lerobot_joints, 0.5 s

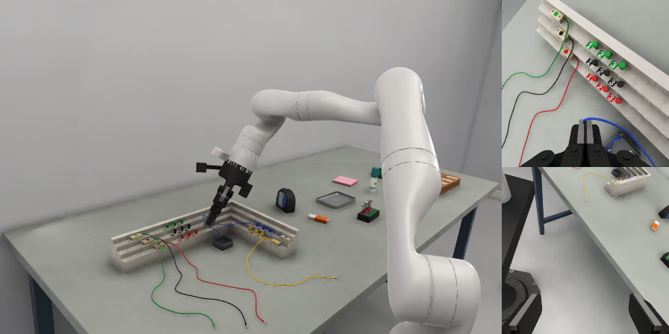R joints 20 -1 3 129 -58 41 123, 348 -58 203, 19 65 -74, 96 3 27, 85. L joints 15 58 67 76 -22 70 -39, 532 615 90, -25 45 -86, 94 -9 -32, 0. Camera -366 661 511, 94 -14 -30, -13 -99 7
{"right_j1.pos": 20.1, "right_j2.pos": -0.8, "right_j3.pos": 2.9, "right_j4.pos": 129.3, "right_j5.pos": -58.4, "right_j6.pos": 41.4, "right_j7.pos": 122.8, "right_grip.pos": 100, "left_j1.pos": 15.4, "left_j2.pos": 58.3, "left_j3.pos": 67.1, "left_j4.pos": 76.1, "left_j5.pos": -22.3, "left_j6.pos": 69.8, "left_j7.pos": -38.5, "left_grip.pos": 0}

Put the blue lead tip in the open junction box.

{"right_j1.pos": 20.1, "right_j2.pos": -0.8, "right_j3.pos": 2.9, "right_j4.pos": 129.2, "right_j5.pos": -58.4, "right_j6.pos": 41.4, "right_j7.pos": 122.7, "right_grip.pos": 100, "left_j1.pos": 14.0, "left_j2.pos": 57.5, "left_j3.pos": 65.1, "left_j4.pos": 75.7, "left_j5.pos": -22.0, "left_j6.pos": 70.4, "left_j7.pos": -34.8, "left_grip.pos": 0}
